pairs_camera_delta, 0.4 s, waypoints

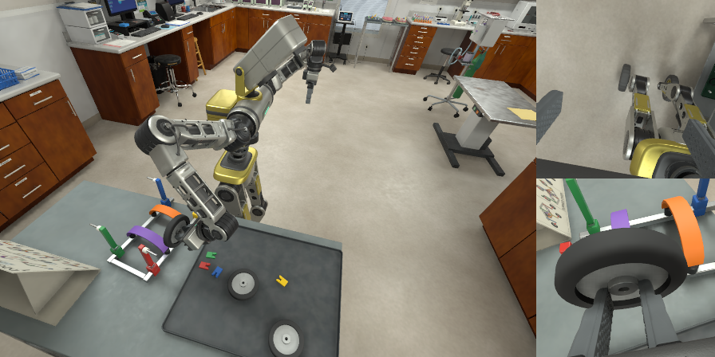R -275 176 793, -75 22 62, 39 -61 69, 25. L 199 -397 1185, -5 74 67, -23 65 -73, 110. Base. Camera 883, 5 -74 -67

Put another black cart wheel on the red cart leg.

R: position x=-38 y=+72 z=-17 rotation rx=+0.0 ry=-0.1 rz=+0.0 grip=-25 | L: position x=+0 y=+0 z=+0 | base forward=+0 left=+0 turn_left=+0.0
